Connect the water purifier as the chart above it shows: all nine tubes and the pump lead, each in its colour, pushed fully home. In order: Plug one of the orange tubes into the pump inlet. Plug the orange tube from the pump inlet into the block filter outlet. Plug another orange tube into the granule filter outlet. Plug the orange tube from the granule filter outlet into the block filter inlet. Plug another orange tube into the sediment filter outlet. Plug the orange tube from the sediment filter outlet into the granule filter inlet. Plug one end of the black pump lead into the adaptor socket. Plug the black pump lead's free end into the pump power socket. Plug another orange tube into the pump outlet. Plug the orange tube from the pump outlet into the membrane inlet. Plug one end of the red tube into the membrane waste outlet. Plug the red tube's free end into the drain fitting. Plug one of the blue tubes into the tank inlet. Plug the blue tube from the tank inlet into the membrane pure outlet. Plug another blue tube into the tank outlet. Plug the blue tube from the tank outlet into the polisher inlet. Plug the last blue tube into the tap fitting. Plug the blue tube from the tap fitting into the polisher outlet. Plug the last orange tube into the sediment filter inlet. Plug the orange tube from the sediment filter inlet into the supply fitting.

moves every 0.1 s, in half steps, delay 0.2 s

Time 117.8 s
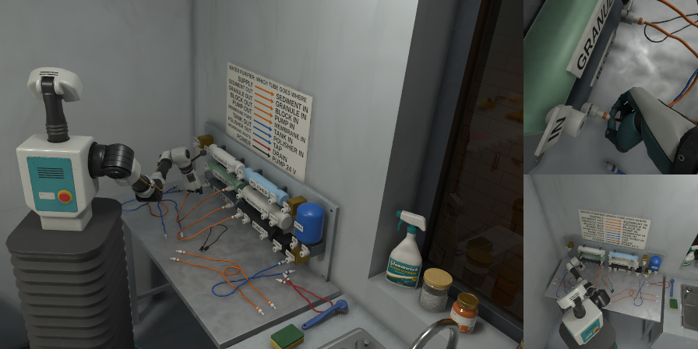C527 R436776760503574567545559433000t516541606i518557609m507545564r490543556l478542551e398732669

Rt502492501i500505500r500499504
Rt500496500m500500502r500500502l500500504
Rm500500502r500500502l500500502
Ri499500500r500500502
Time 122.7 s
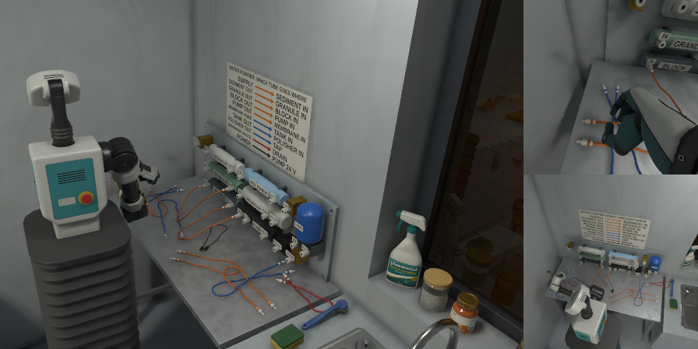C527 R376773762481589541593503536006t517532607i518562608m507543574r490540566l479539560e385750658

R500512498499496496500
hold
R498498498
hold
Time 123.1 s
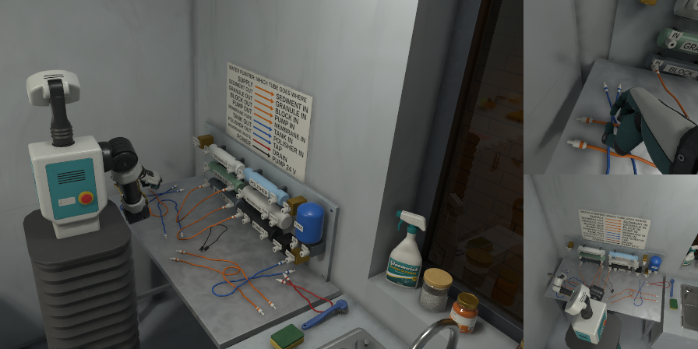C527 R377778763483591539592500540006t517532607i518562608m507543574r490540566l479539560e386750658

hold
R498506510496496499500
R493516523493490496500
R489526530489486494500
R489534532485484493500
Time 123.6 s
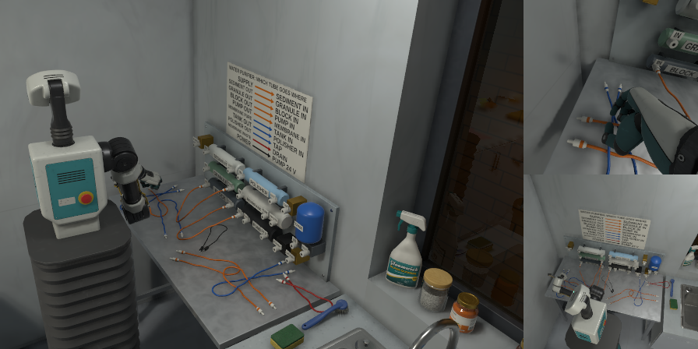C527 R377780764483591537591500542006t517532607i518562608m507543574r490540566l479539560e385749660

R488536526487486493500
R490536516493490494500
R495528505497494497500
R498518500
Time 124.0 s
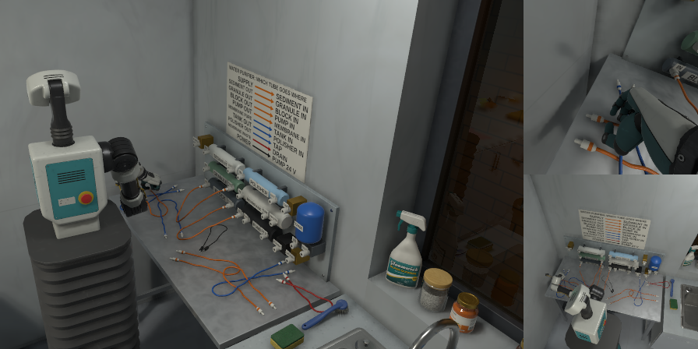C527 R375788770485595526586500551006t517532607i518562608m507543574r490540566l479539560e381745667

hold
R498500498
hold
hold
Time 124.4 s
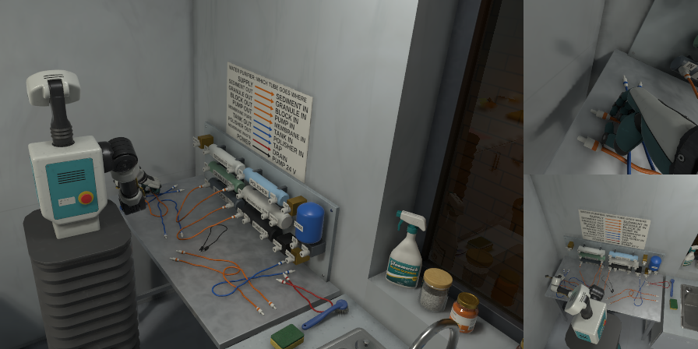C527 R375792771485596525585500552006t517532607i518562608m507543574r490540566l479539560e380745667

Rm499500500
Rt500505500i500495500
hold
Ri500495500
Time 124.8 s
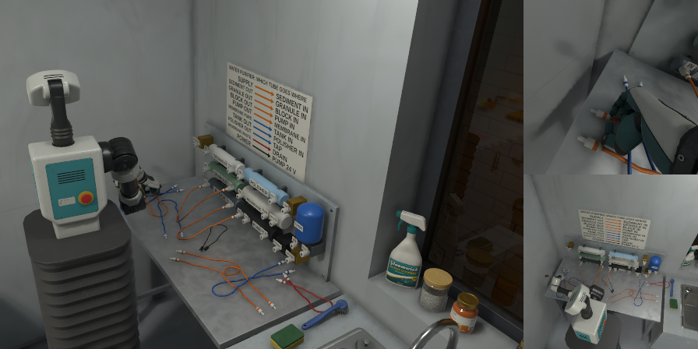C527 R374792771485596525585500552004t517533607i518561608m506543574r490540566l479539560e380745667

Ri501494500
Rt500501500
Rt500502499i500499499
Rt500504499
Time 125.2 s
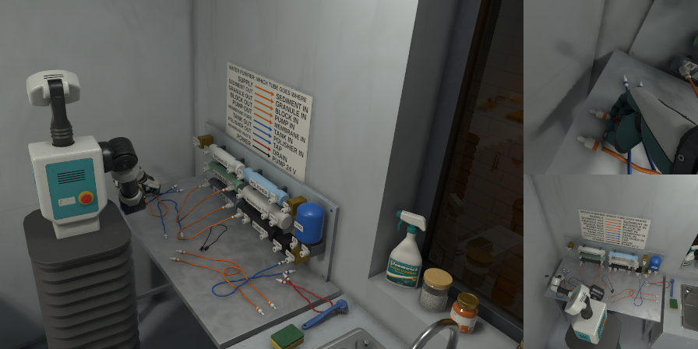C527 R374792771485596525585500552000t517536607i519555609m506543574r490540566l479539560e380745667

Rt501501498i501495497
Rt501504497i502492496m500500497r500501498l500500498
Rr500500497l501500497
Rm501500497r500500497
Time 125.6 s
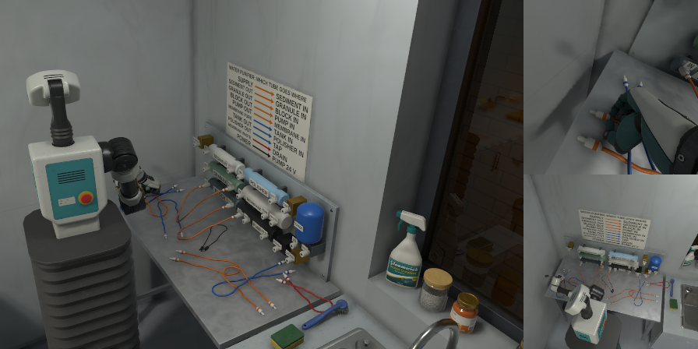C527 R374792771485596525585500552000t518536606i519554608m506543573r490540565l479539559e380745667

R498488498i500494497m501500497r500500497l501501497
R498482498m500500497r500500497
R500474498m500500497r500500497l500500498
R501470496i501494497m500500497r500500497l500500498
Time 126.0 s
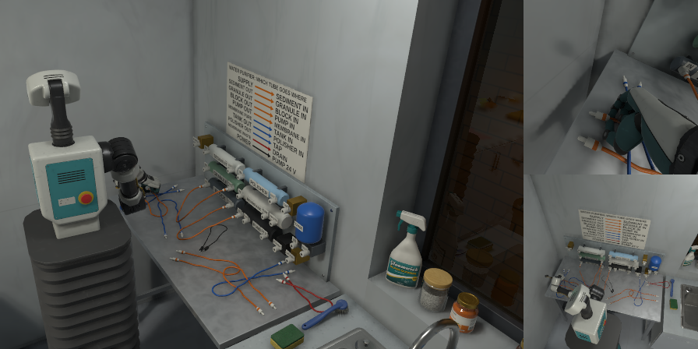C527 R374790771485596525585500552000t518536606i519554608m506543568r490540561l479540555e380745667

R500468498m500500497l500500498
R498470498m500500497r500501498l500501498
R498474498i501494497m500501498l500501498
R500482498m500501498r499501498
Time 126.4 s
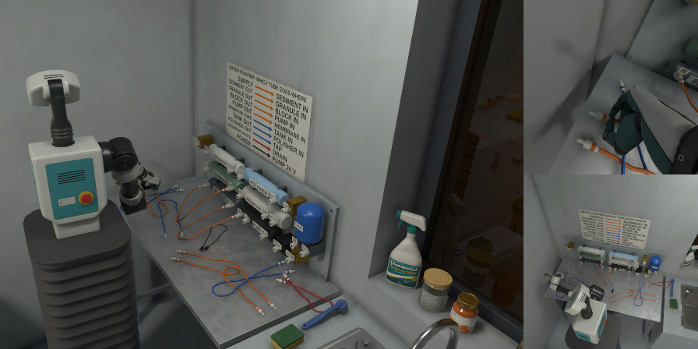C527 R374784771485596525585500552000t518536606i519553608m507543564r490541558l479540552e381745667

R500488498t500506497r499501499l500501499
Rm500501499
Rr500502499
hold
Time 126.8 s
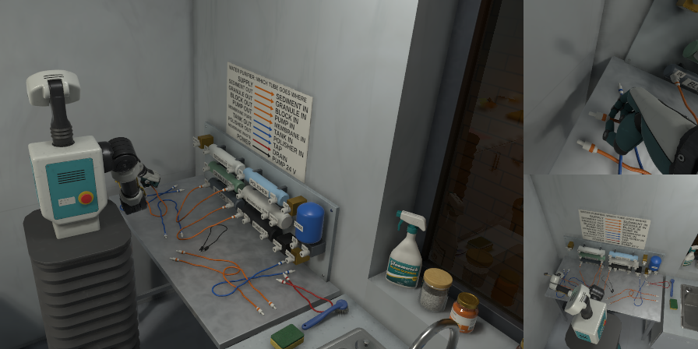C527 R375783771485596525585500552000t518536606i519553608m507545563r490543556l478541551e381745667

R498494498
R499476496504500499500
R498452491509500496500
R498428483514502491500
R497410475517506487500
R497404465515510487500i501493496
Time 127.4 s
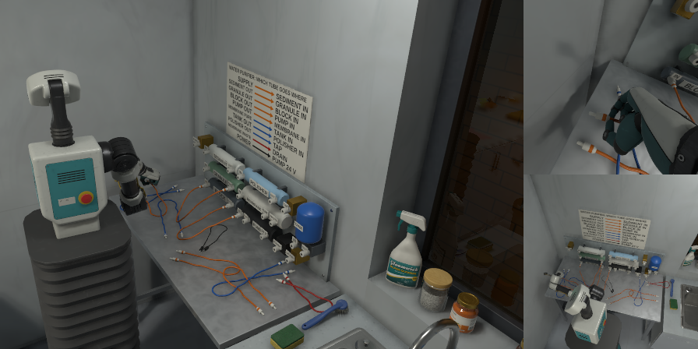C527 R374777770487595529585496552000t518536606i519553608m507545563r490543556l478541551e381746665

R496406460513512486500t501508496i502492495
R495406456513516486500t501509496i502491495
R496410454511520488500t501510495i502490494
R496416454508522490500t500511494i500489493
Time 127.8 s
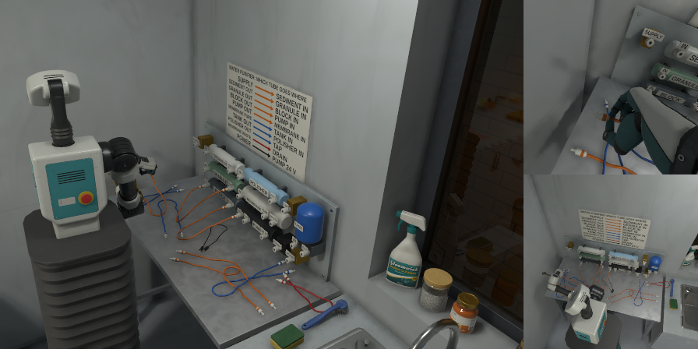C527 R375757763498591541588482544000t518536606i520553608m507545563r490543556l478541551e377748662

R495422456506522489500
R496438462504520491500t501511494
R496452471500518492500
R498472483497514493500
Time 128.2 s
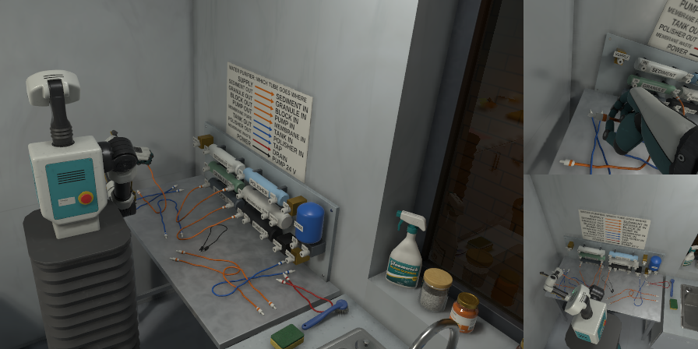C527 R374740754512588545592473529000t518536606i520552608m507545563r490543556l478541551e369746661

R498486491497508493500
hold
hold
hold
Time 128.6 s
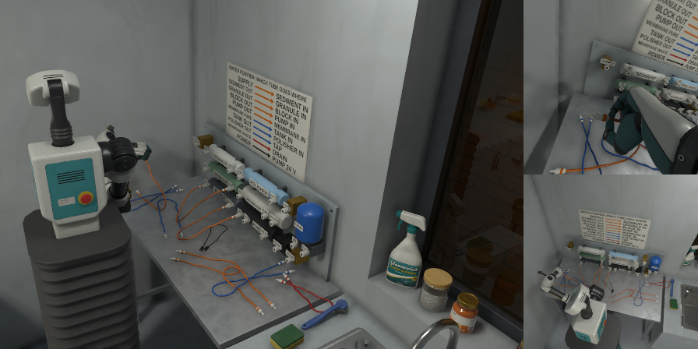C527 R374735751520588543592468522000t518536606i520552608m507545563r490543556l478541551e366745663

hold
hold
R498496498
B500500499
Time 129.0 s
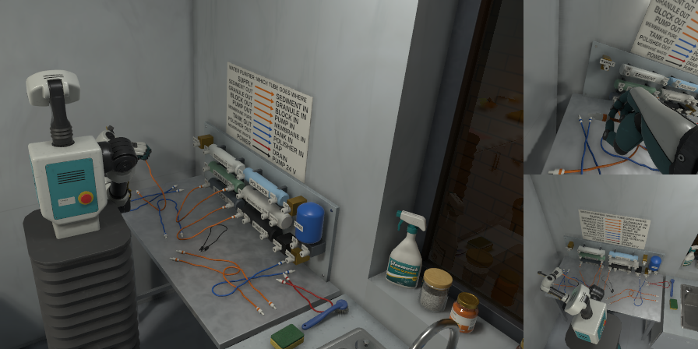C527 R374735751520588543592468522000t518536606i520552608m507545563r490543556l478541551e366745663

B502501493
B504503484
B507505474
B509506465
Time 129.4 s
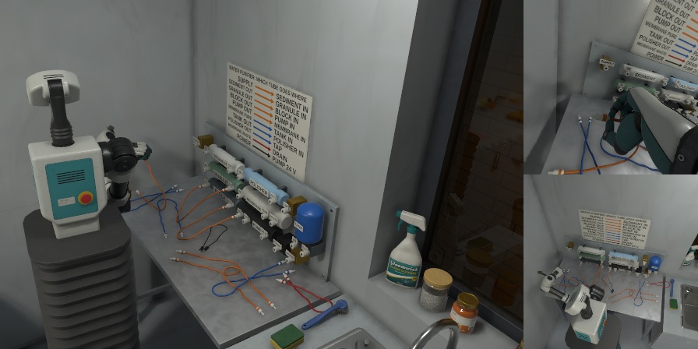C527 R376735751521588543593468520000t518536606i520552608m507545563r490543556l478541551e366745663

B512507457
Rt501510495i502490494 B514508449
Rt500507497i501493496 B516510440
Rt500505498i501495498 B517511435
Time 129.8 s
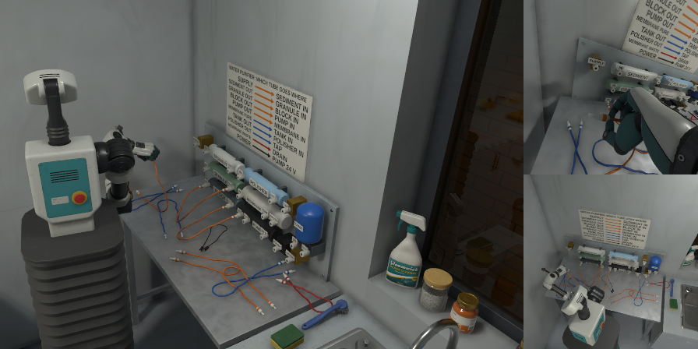C527 R391735749526588540595468507000t518536606i519552608m507545563r490543556l478541551e369745663

B519511430
B520512426
B521512423
B521512421
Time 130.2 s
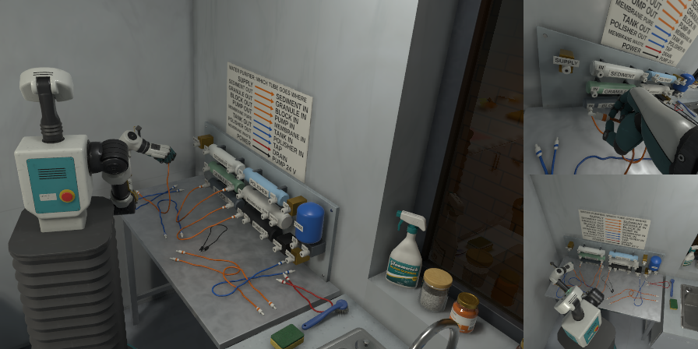C527 R411735743533588534594468490000t518536607i519553608m507545563r490543556l478541551e374745662

B522513419
Ri501494497 B522513420
B521512423
B520512425
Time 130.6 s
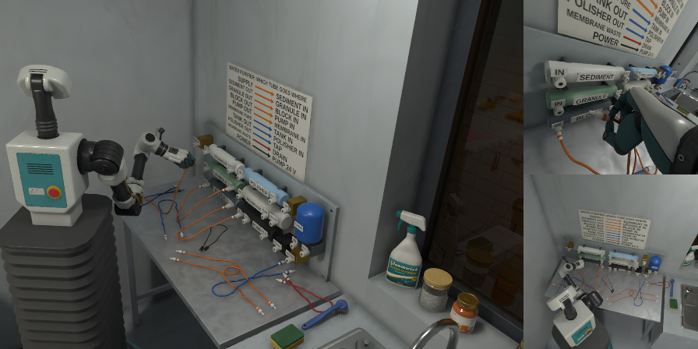C527 R437735728541588524588468465000t518535607i519553608m507545563r490543556l478541551e380745660

B519511430
B518510434
B516510440
B513509449
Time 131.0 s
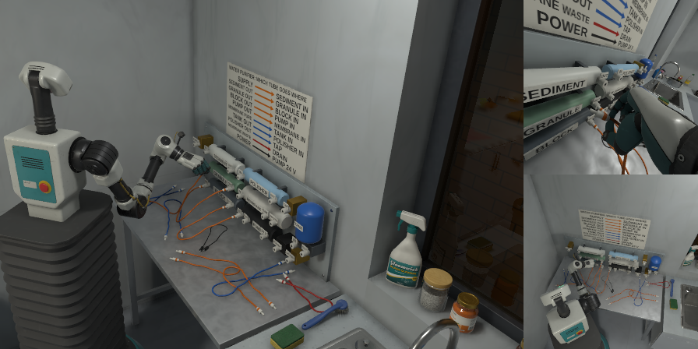C527 R455735710545588514578468446000t518535607i519553608m507545563r490543556l478541551e384745657

B512507455
B510506464
B507505473
B504503483
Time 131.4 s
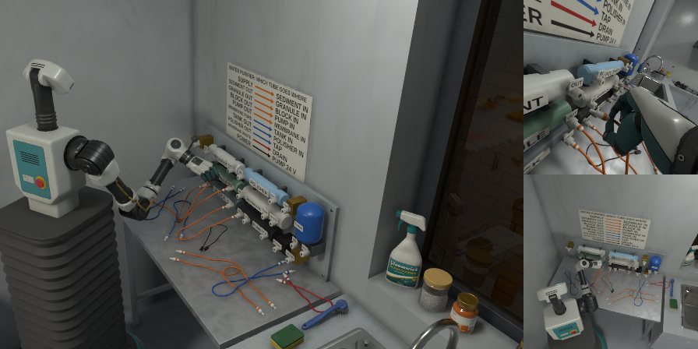C527 R463735699547588508571468437000t518535607i519553608m507545563r490543556l478541551e386745654

B502501492
hold
hold
hold
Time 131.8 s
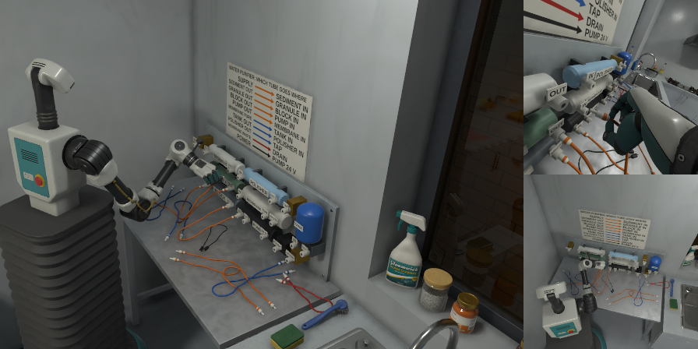C527 R466735694547588506568468434000t518535607i519553608m507545563r490543556l478541551e387745654

hold
R484486507512494503500
R469472512525488507500
R451456518539480510500
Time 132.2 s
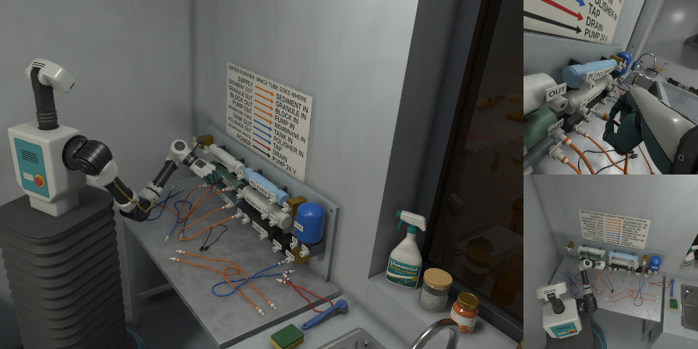C527 R465735695546588510569471434000t518535607i519553608m507545563r490543556l478541551e386745654

R439446526548474515500
R432438528550468515500
R434432529550464513500t500507496i501494496
R437426525547460508500t501509496i502493496
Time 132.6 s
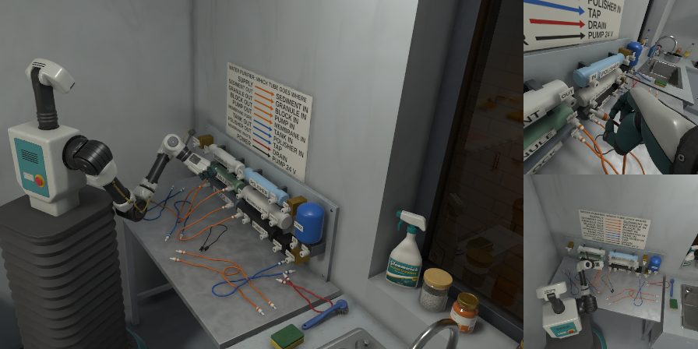C527 R453724702533583545582499443000t518535607i519552608m507545563r490543556l478541551e380745656

R438422523544456505500t501510495i502492495
R433424526540450503500t501511495i501491495
R430426532535446499500t501512494i499490494
R424430537529446496500t501513493
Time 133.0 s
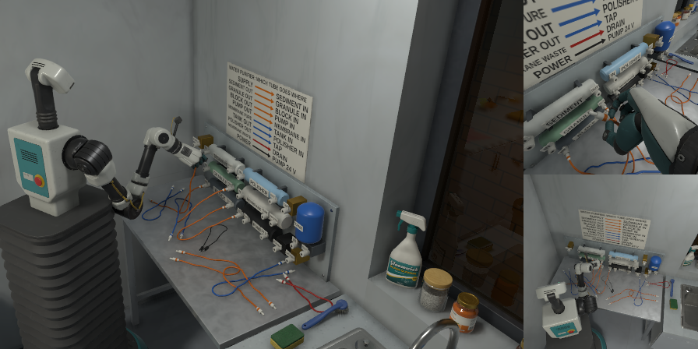C527 R441710708512566574594516470000t518535607i523552608m507545563r490543556l478541551e378744659

R421432542528444494500i500489493
R418436548524442493500
R418442550520444492500
R416440549520444492500
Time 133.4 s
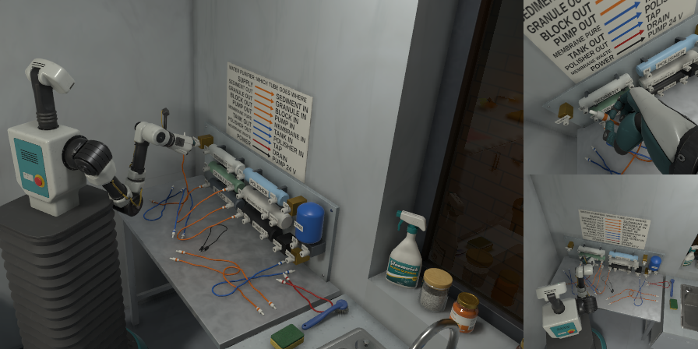C527 R421694718477547585597514519000t517536607i519552608m507545563r490543556l478541551e378742663

R414436549520446492500
R415434541520448492500
R414430539520450492500
R416430539518450492500
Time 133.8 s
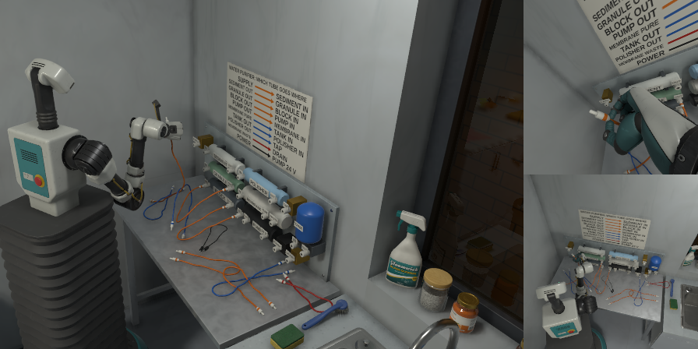C527 R405682726451538578585504552000t517535607i519552608m507545563r490543556l478541551e377737669

R415430543518450494500
R415430543516448493500
R415430543511448494500
R417428543508446493500
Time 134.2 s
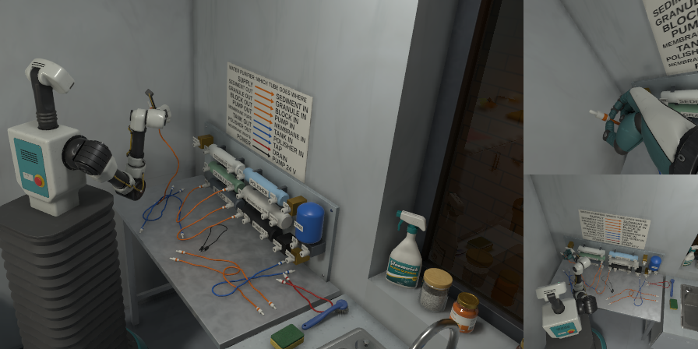C527 R386667734427532560561491579000t517535607i519552608m507545563r490543556l478541551e378728677

R431436536504450493500
R490484508495484495500
R552536477488522497500
R583562459486542499500t501511494i502490494
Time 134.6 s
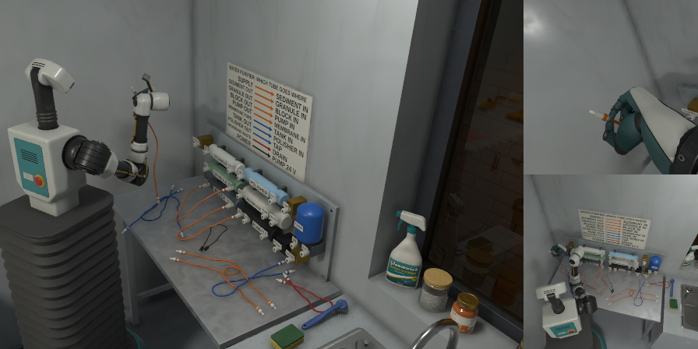C527 R371654740412535532528484595000t518535607i519552608m507545563r490543556l478541551e382718684

R586564455486548499500t501510495i502491495
R583564459483550502500t501511494i502490494
R582564461483552504500t501512493
R580562462484554507500t501513493i502489493
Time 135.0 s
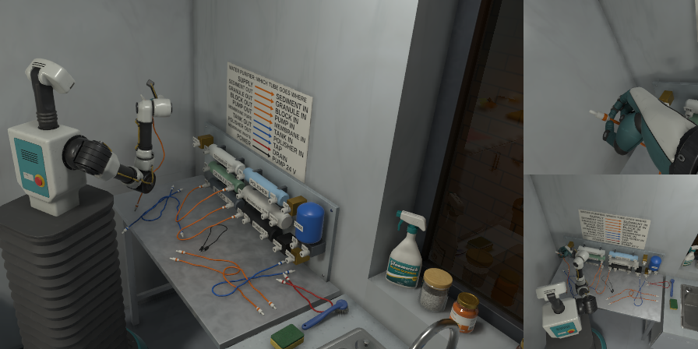C527 R389668732425540553556493583000t517535607i519552608m507545563r490543556l478541551e389729673

R582562461483556511500
R585562459483558513500
R583562459483556513500
R583562459481558512500
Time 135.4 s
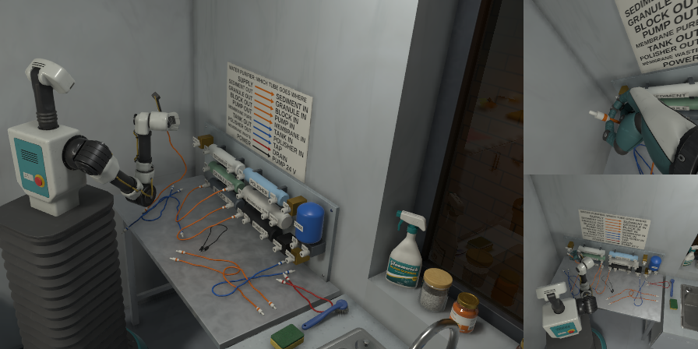C527 R407681725448543574583506555000t518535607i520552608m507545563r490543556l478541551e390738663

R580562460481560514500
R574564461481560514500
R566566461481560514500
R553566462480560516500
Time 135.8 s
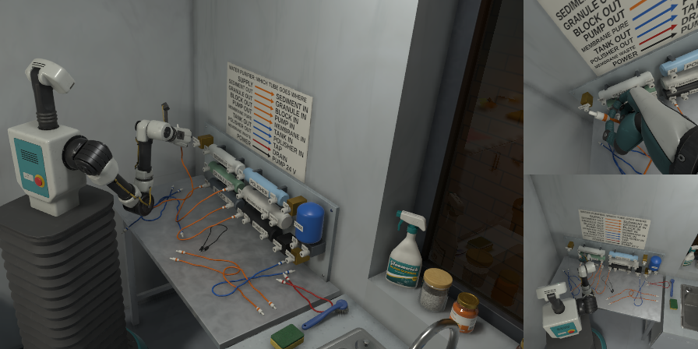C527 R426695716477549584597520515000t518536607i520552608m507545563r490543556l478541551e387742657

R543564464478560516500
R536562465475560513500
R532558466470560508500
R532552466465556501500
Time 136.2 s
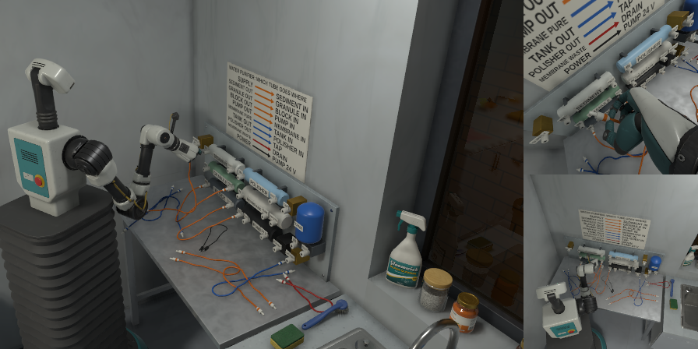C527 R439710708506560580591530470000t518536607i520552608m507545563r490543556l478541551e380744658

R534546466460550497500
R532546474454546494500
R530546486451542491500
R532544513447530490500
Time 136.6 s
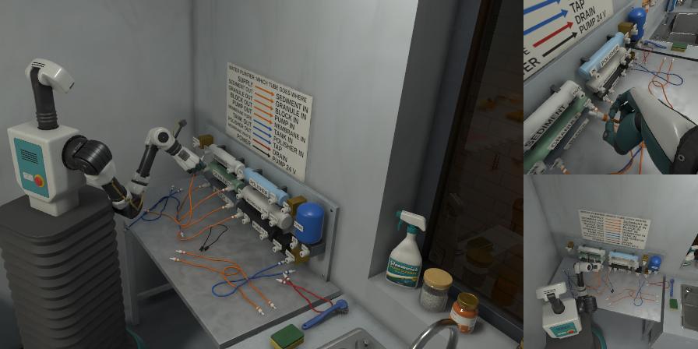C527 R447721699533578554571517432000t518536607i520552608m507545563r490543556l478541551e378744659

R537540535444520492500t501509495i501492495l500501499
R537526537454512494500t500506497i500494497
R535512528468506495500t501508496i501493496
R526502520t501509495i501492495
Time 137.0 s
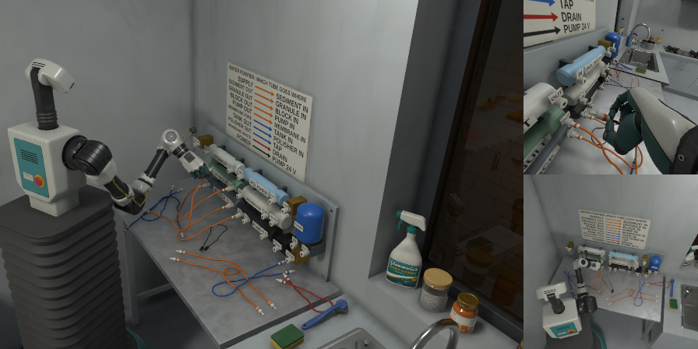C527 R456732701545588513556483419000t518536607i520552608m507545563r490543556l478542551e382739665

R518498512496500499500t501510495i501491495
R511496506i500492495
R505496505t501507497i501494497
hold
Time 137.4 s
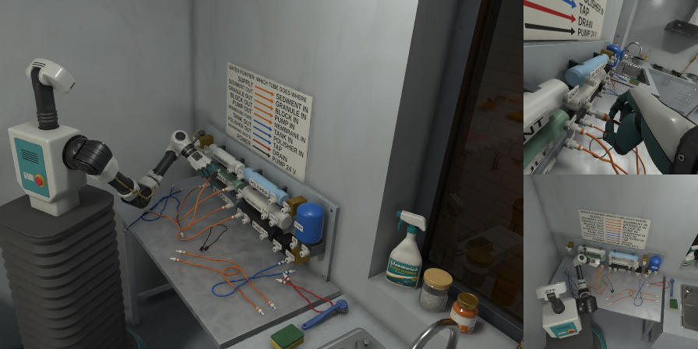C527 R462733705547588503554474420000t518535607i519552608m507545563r490543556l478542550e386736667

hold
hold
R506504491494510509500
R518510483488518518500
